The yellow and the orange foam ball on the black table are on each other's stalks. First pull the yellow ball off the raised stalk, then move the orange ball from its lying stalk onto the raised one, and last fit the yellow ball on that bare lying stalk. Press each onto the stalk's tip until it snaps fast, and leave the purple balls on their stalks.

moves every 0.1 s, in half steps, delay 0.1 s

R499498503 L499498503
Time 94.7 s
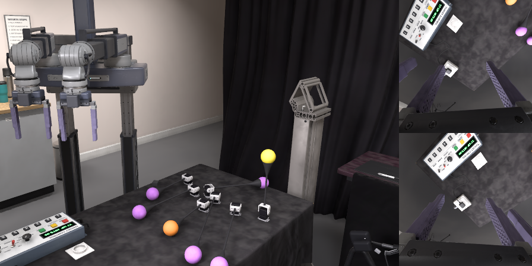C516 R374579510500600500600500505080e366516534 L410579507500600500600500505080e409516532

R509498507500502500500 L519498514497496497500
R527498515499506498500 L551496529494492491500
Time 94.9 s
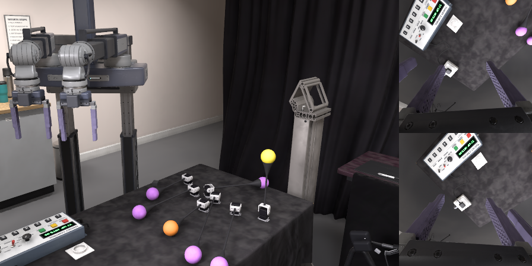C516 R374579510500600500600500505080e366516534 L410579507500600500600500505080e409516532

R546496523500510496500 L579496546491488488500
R557496529500514496500 L593494555490486487500
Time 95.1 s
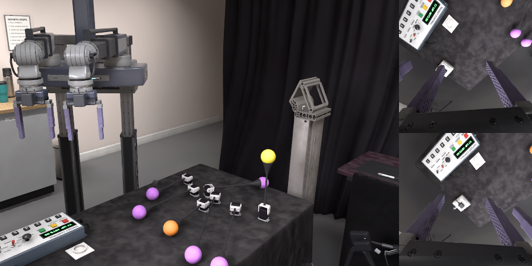C516 R378579512501600500600499502080e368516535 L417579510504600498600497508080e411516536

R562496531500516496500 L600494557488484486500
R565498532500516496500 L600492557488484486500
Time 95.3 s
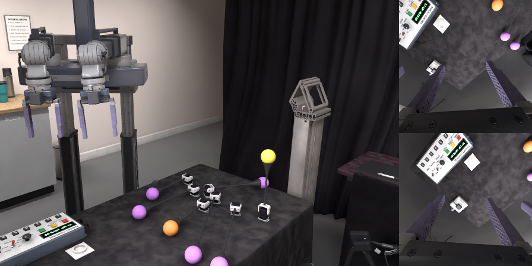C516 R384579515502600500600498497080e372516537 L427579516508599494599493514080e417516543

R565498532500516496500 L598490556488486487500
R566496532500516496500 L598490556488486487500
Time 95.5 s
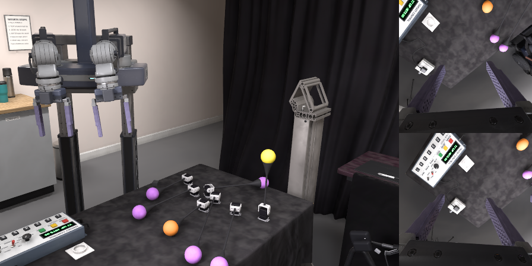C516 R390579518504600500600496491080e377516540 L437578521513599490597489520080e423516551

R566496532502516495500 L600488557486486486500
R566496532502516495500 L598486558486484486500
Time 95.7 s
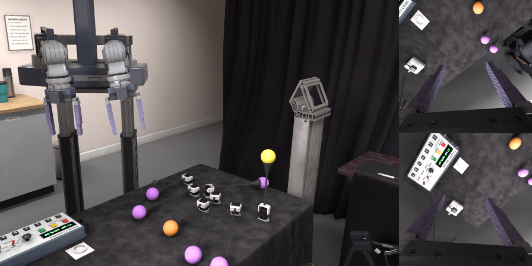C516 R399579522506600500599494484080e385516544 L450577528519597486595485526080e432516562

R565496532502516495500 L596486556486484486500
R567496533502516495500 L598484556486486486500
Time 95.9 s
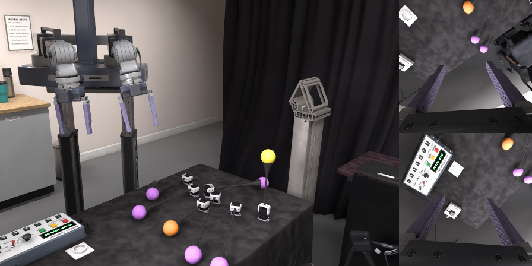C516 R404579524507600501598493480080e387516545 L457576533523596483593483531080e434516566

R565496532502516495500 L598484556485486489500
R566496532500516496500 L598482558485486489500
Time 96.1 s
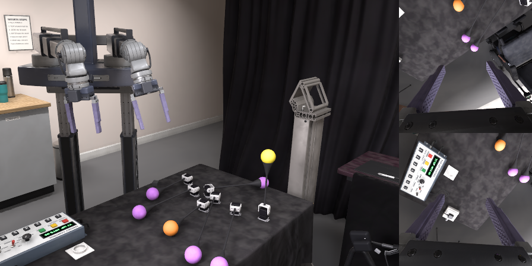C516 R411579527509600501596492474080e392516548 L467575538528594480591480536080e440516573

R564496530500516496500 L595482555485486489500
R564496530502516495500 L595480555485486489500
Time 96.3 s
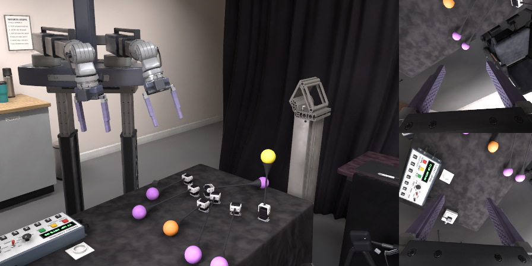C516 R420579531510599501594491467080e400516552 L480573545534591475588479543080e449516584

R565496532502516495500 L597478554485486489500
R565496532502514495500 L596478556484486487500
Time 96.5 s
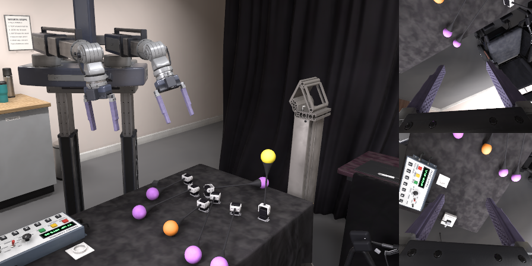C516 R425579533512599501592490463080e402516553 L488572549537589473585479548080e451516587

R565496532502514495500 L595476555485486489500
R564496530504516494500 L596476556483488490500
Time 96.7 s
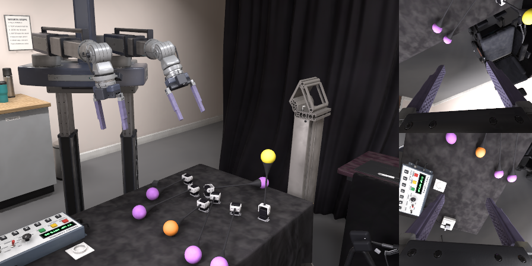C516 R433578537514599501590488457080e410516557 L500570556543585469581479554080e460516597

R566496532505516496500 L597474554483488490500
R566496530503516497500 L595474555483488490500
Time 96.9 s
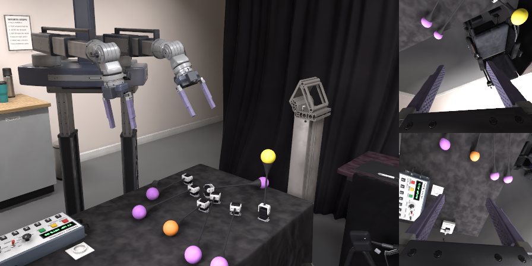C516 R440578540515599502587488452080e415516559 L510567562547581466578479559080e466516604

R565496532502516495500 L595472555483488490500
R562496531502516495500 L593472555481488490500
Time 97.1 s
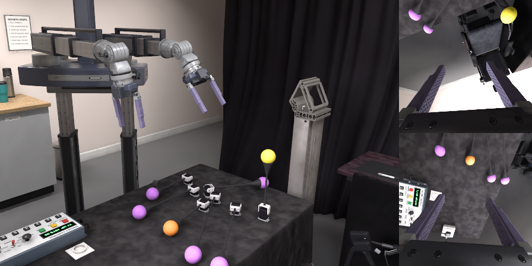C516 R447578544516599502584487447080e421516562 L520565567551578463575481563080e472516610

R562496531502516495500 L593470555481488490500
R564496530504516494500 L593470555481488490500
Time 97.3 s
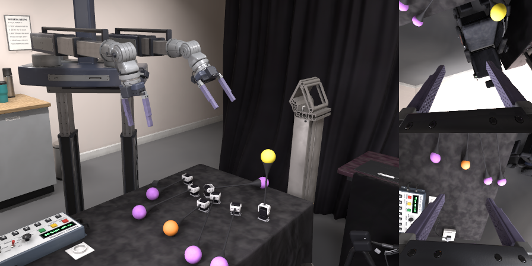C516 R454578547518598501580486442080e426516565 L530563573555573460572483567080e478516616

R564496530505514496500 L592470553481488490500
R564496530505514496500 L592468553481488490500
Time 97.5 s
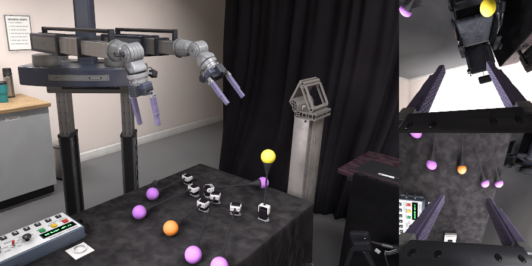C516 R459578549519598502577486438080e428516566 L538561577558570458569485570080e481516619

R559496528502514495500 L592468553482490492500
R552496527502514495500 L590468552482490492500
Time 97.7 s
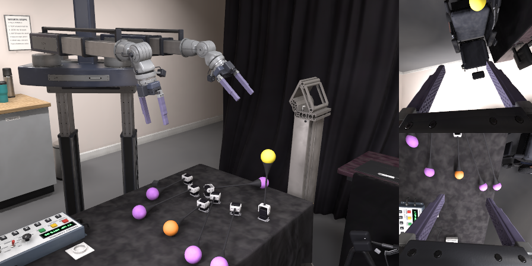C516 R468578553521598502573486433080e436516569 L550557584562565455566489575080e490516627

R543496522503512497500 L581470547482492492500
R537496517503508497500 L570472541484492493500
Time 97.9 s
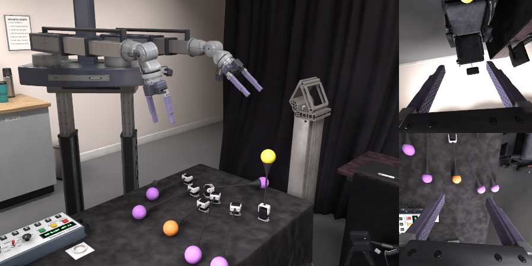C516 R471578555522598502571486431080e438516570 L557555588564561454564491577080e494516629

R524496512501506497500 L548480528490494496500
L520488513
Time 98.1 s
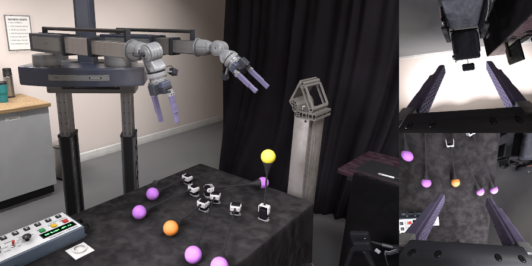C516 R476577557523597502568486428080e442516572 L565553592567557452561494579080e501516635

L501492504499500498500
L496494500
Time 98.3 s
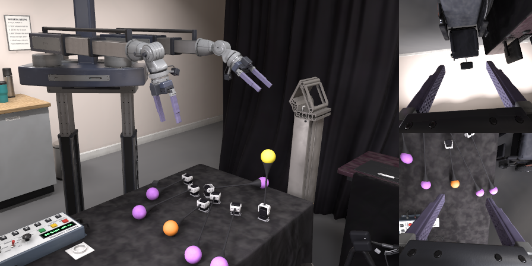C516 R476577557523597502568485428080e442516572 L566552593567557452561495579080e501516635

hold
hold
hold
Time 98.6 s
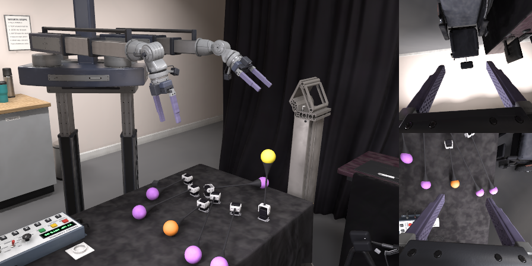C516 R476577557523597502568485428080e442516572 L565552593567557452561494579080e501516635

L496496500
hold
L496496500
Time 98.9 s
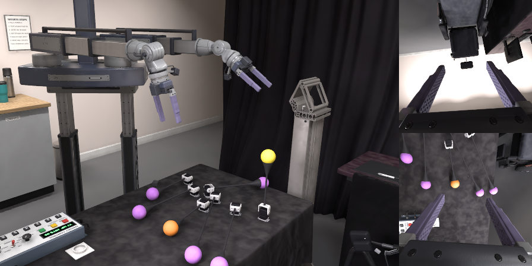C516 R476577557523597502568485428080e442516572 L565552593567557452561494579080e501516635

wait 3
R498502501 L496500500
R498510501e502512499 L496508500e500512500
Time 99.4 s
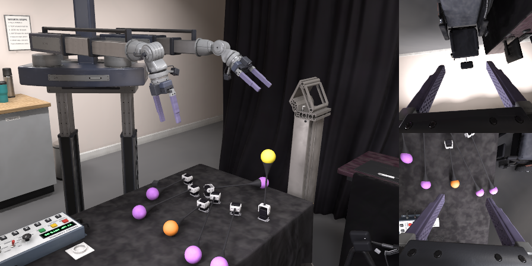C516 R476577557523597502568485428080e442516572 L565552593567557452561494579080e501516635

R498520501e501522497 L498518501e500522500
R498530501e501532497 L498528501e503532501
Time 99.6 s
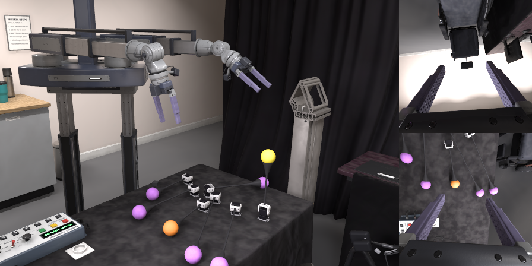C516 R476578557523597502568485428080e442517572 L565553593567557452561494579080e501517635

R498538501e501540497 L498536501e502540499
R497546499e504544499 L498544501e502544499
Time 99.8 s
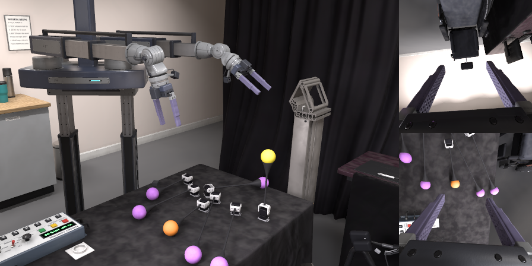C516 R476582557523597502568485428080e442522572 L565557593567557452561494579080e501522635

R497554499e506548498 L498552501e506548498
R498558501e508548499 L498556501e505548496
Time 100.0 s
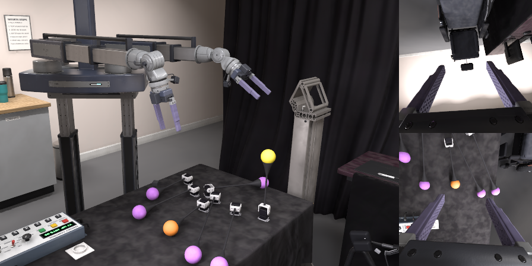C516 R476587557523597502568486428080e443527572 L565562593567557452561494579080e501527635

R498558501e506546500 L497554499e505546496
R498558501501500497500e504548499 L497552499e504548499
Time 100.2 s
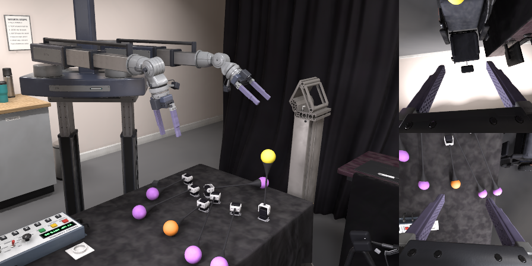C516 R476591557522597502568486428080e443530572 L565566593567558453561494579080e501530635

R498556501e501546497 L497548499e502546499
R498556501e502548499 L498548501e500548500
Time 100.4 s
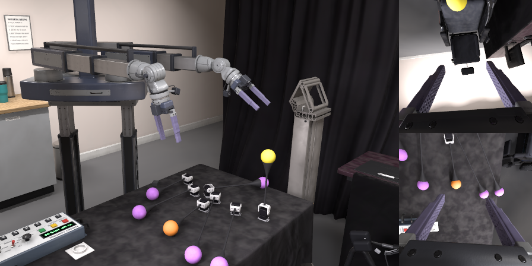C516 R476596557522598502568486428080e443535572 L565572593566558453561494579080e501535635

R497554499e502546499 L498546501e500546500
R497554499e502548499 L496548501e500548500
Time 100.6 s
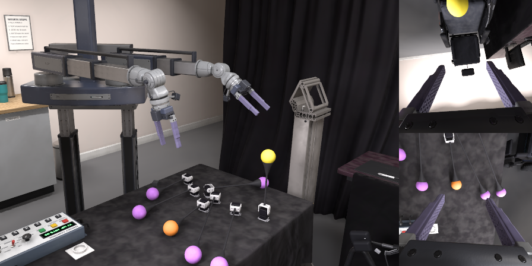C516 R476602557522598502568486428080e443542572 L565578592566558453561494579080e501542635

R498558501e502546499 L496552501e502546499
R498558501e504546500 L498552501e504546499
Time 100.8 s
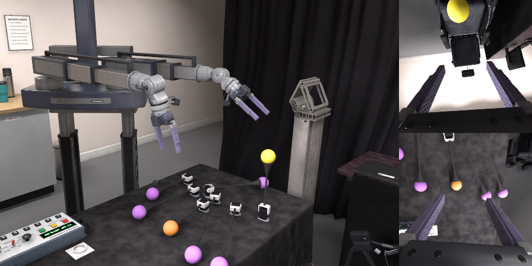C516 R476606557522597502568486428080e443545572 L565581593566558453561494579080e501545635

R498558501e503546501 L498550501e504546499
R498558501e502546499 L497550499e502546499
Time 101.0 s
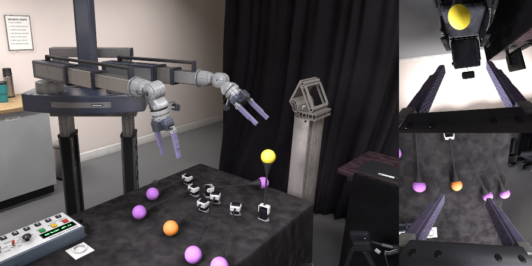C516 R476612557522598502568487428080e443552572 L565588593566558453561494579080e501552635

R498556501e502546499 L497548499e502546499
R498556501e502546499 L498548501e502546499
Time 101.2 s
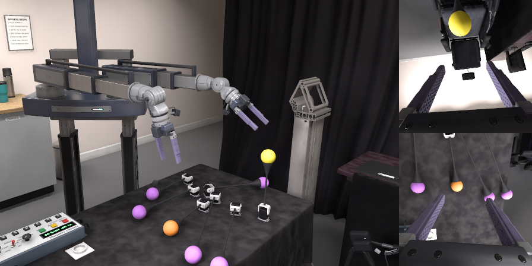C516 R476616557522598502568487428080e443555572 L565592593566558453561494579080e501555635

R497554499e500546500 L498546501e500546500
R497556499e502548499 L498548501e502548499
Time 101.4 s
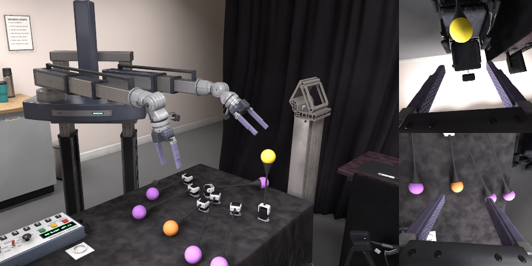C516 R476622557522598502568486428080e443563572 L565598593566558453561494579080e501563635

R497556499e502546499 L497548499e502546499
R498554501e503546501 L498548501e502546499
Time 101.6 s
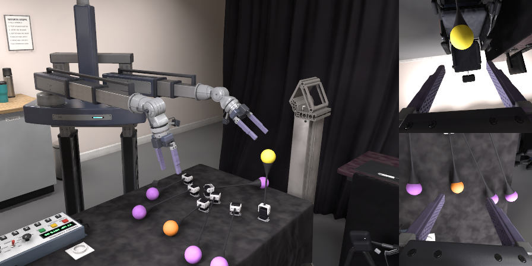C516 R476626557522598502568486428080e443565572 L565602593566558453561494579080e501565635

R498556501e503546501 L498548501e502546499
R498556501e503546501 L498550501e502546499
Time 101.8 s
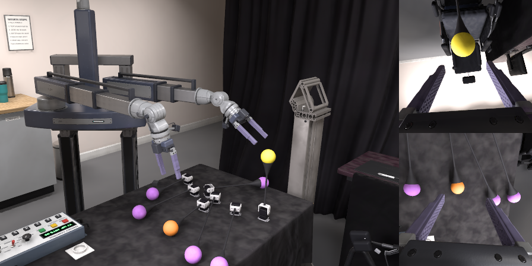C516 R476631557522598502568486428080e443570572 L565607593566558453561494579080e501570635

R498556501e503548501 L497550499e502548499
R498552501e500546500 L497546499e500546500
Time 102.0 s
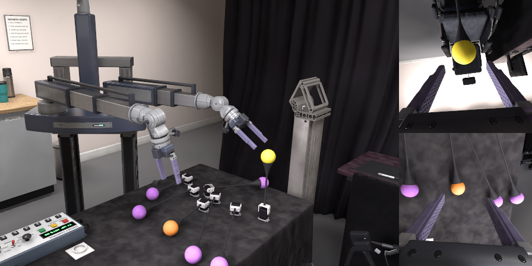C516 R476636557522598502568486428080e443575572 L565612593566558453561494579080e501575635

R498546501e497546499 L498538501e497546503
R497536499e496540500 L498528501e497540503
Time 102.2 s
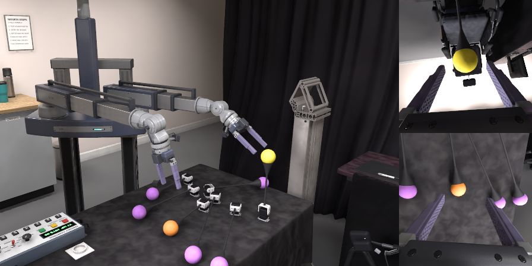C516 R476643557522597502568486428080e443583572 L565618592567557452561494579080e501583635

R497522499e499524498 L498518501e499524503
Re500510500 L498506501e500510500
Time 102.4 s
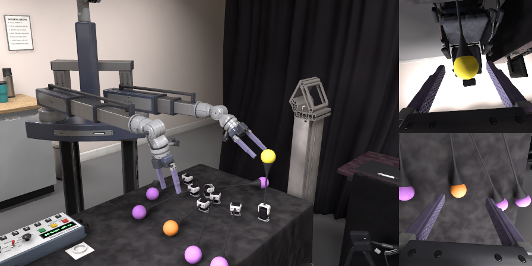C516 R476646557523597502568486428080e442585572 L565620593567556452561494579080e501585635

R498500501
hold
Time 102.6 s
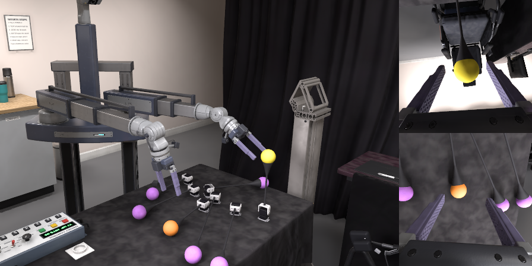C516 R476647557523597503568486428080e442586572 L565622593567557452561494579080e501586635

hold
L499498498
L509498490
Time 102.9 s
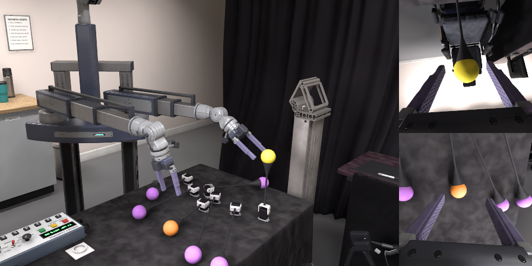C516 R476647557523597502568486428080e442586572 L565621593567557452561494579080e501586635

L523500482501500502500
L532502477
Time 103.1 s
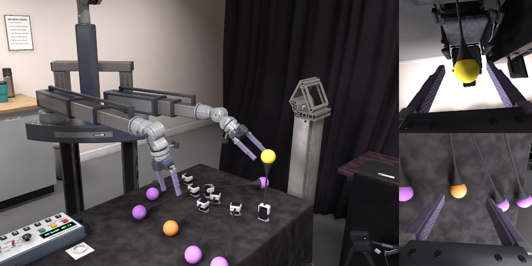C516 R476647557523597502568486428080e442586572 L566622591567557452561494579080e503586633

L532502477501500502500
L526500479503500501500
